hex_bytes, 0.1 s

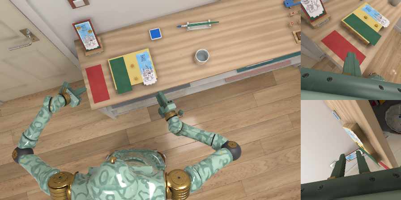R 38 1379 258, -44 21 87, -32 87 -38, 28. L -362 1325 277, 51 71 49, 72 -4 -69, 0. Base. Camera 1471, -1 99 16, 100 1 0

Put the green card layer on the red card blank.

6F587B81D87E82872BBF481C78182083D7997E2FFF800800800
